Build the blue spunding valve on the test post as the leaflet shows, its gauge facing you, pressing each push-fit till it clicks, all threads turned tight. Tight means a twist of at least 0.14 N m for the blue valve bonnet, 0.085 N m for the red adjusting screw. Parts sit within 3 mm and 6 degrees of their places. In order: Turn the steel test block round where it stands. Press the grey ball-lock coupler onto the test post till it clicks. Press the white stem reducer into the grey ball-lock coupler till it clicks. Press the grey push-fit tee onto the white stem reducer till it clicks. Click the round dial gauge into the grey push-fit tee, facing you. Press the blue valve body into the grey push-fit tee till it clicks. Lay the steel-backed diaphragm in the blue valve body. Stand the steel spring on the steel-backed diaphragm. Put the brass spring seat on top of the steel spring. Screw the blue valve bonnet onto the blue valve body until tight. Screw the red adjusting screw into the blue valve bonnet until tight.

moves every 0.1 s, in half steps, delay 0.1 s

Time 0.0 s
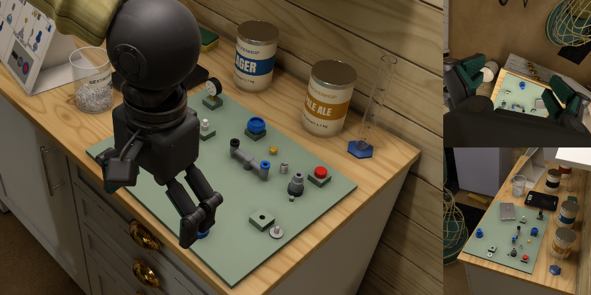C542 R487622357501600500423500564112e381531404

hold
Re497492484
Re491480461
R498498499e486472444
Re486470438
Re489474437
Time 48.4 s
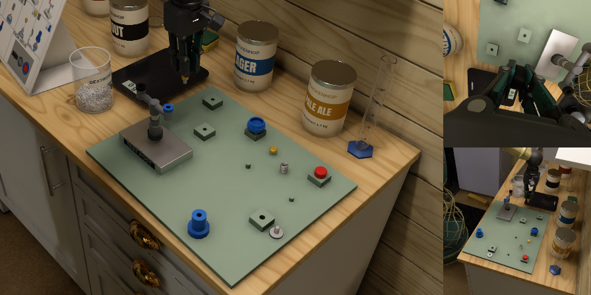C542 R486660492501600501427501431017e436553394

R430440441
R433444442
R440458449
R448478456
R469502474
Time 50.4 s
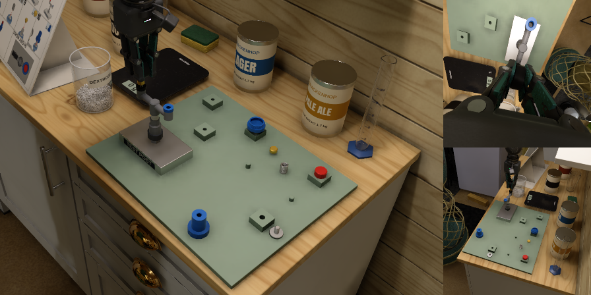C542 R468655477499600501427500432017e427540379

R501526498
R503532497
R505532498
R505532498
hold
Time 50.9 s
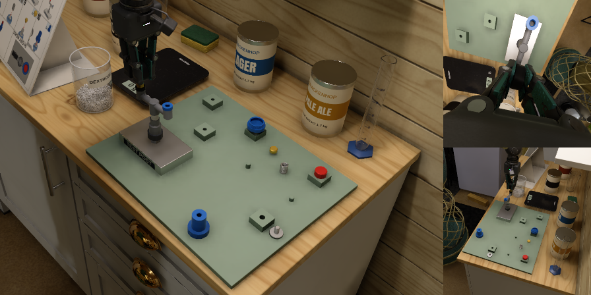C542 R467656477500600501427501432017e427540380

hold
hold
R506518496
R506506496
R506498496
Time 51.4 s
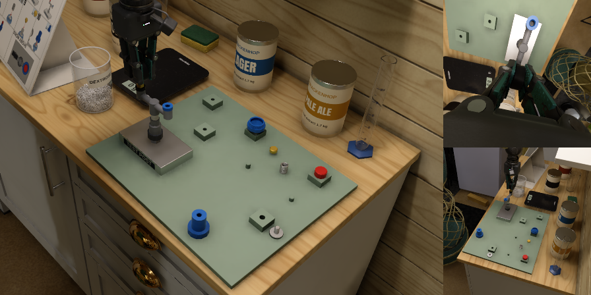C542 R468655477500600501427500432017e427540379

R503494497
R500494500
R500494500
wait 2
R500494500499500497515
hold
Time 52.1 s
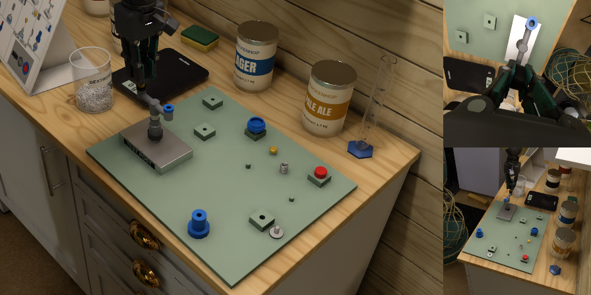C542 R468655476499600501427500432017e427540379

hold
hold
hold
hold
hold
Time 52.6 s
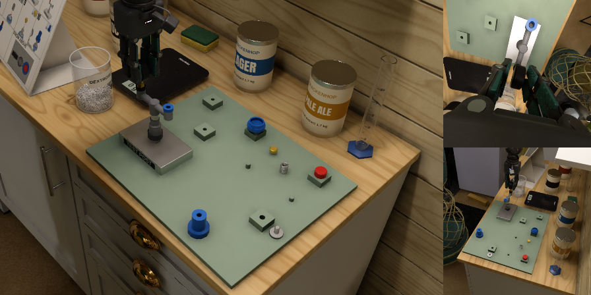C542 R468654476500600501427500432032e426540379

R498490499
R500478500
R500462500
R504454501
R524450504
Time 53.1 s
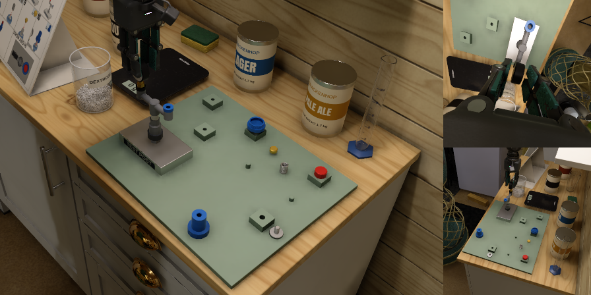C542 R468647476500600501427500432033e425538377

R553458506500500500526
R581490510
R598524511
R602548513
R595558513
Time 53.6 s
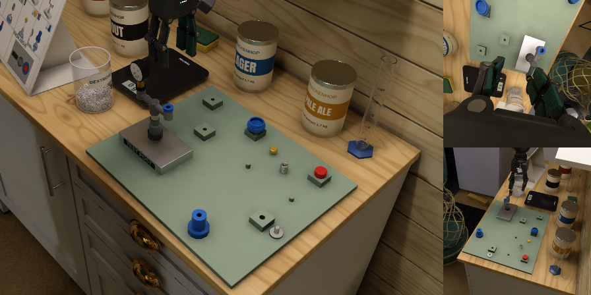C542 R489647479499600500426500432058e435546381

R589566513
R586572509
R586574509
R587574512
R587574512
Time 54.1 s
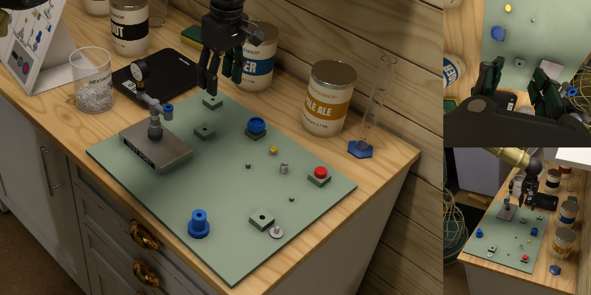C542 R513665482499600500427500432058e449564390

R583574511
R573568509
R559560508
R536546506
R516534503
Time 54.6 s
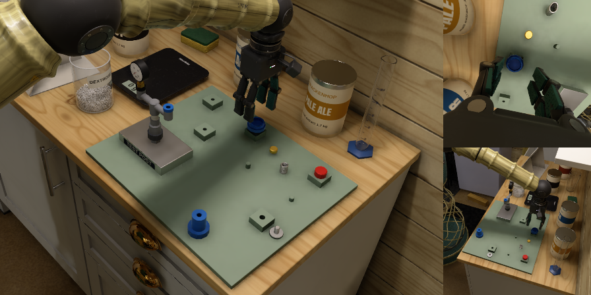C542 R531682484499600500427499432059e459581398

R502516501
R498504499
hold
hold
hold
R498514499
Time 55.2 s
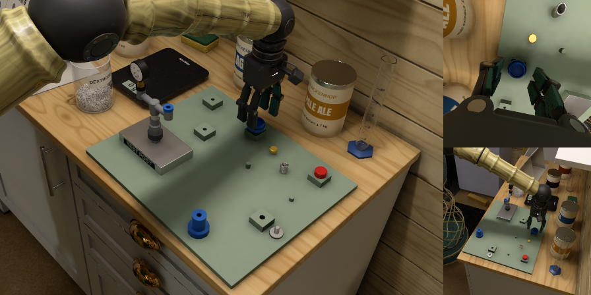C542 R531685484500600500427500432058e459582398

R498530499
R500536500
R500530500
R498516499
hold
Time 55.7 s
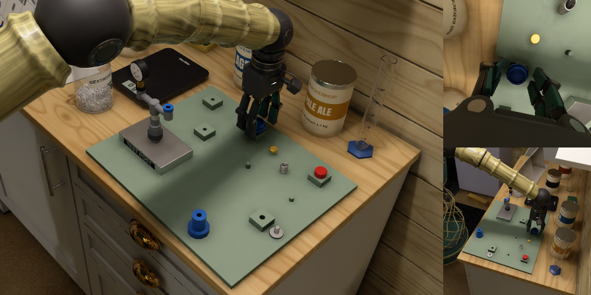C542 R531692484500600500427500432059e460585399

R497498501
R497500501500500500469
hold
hold
R500498500
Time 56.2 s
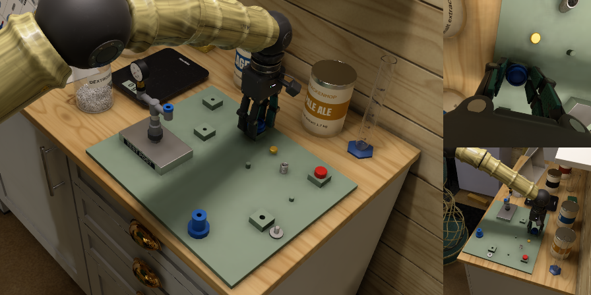C542 R531692484500600500427500432039e460585400

hold
hold
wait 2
R498490499
R498482499
R498472499
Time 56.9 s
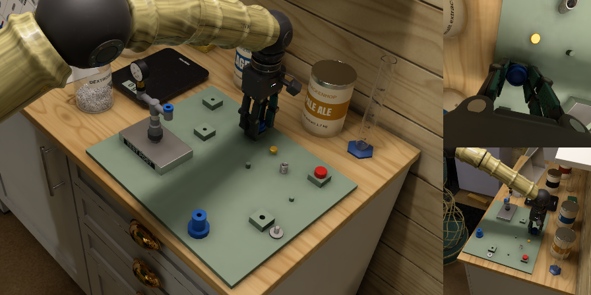C542 R531690484500600501427500432039e460585399

R496464499
R480448491
R458436481
R436430471
R424434464e467422444
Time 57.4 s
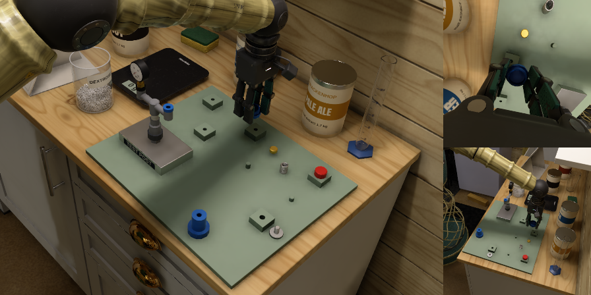C542 R526679481500600501427501432039e457576395

R419438460
R419440460
R417440460
R417440460
R415440459
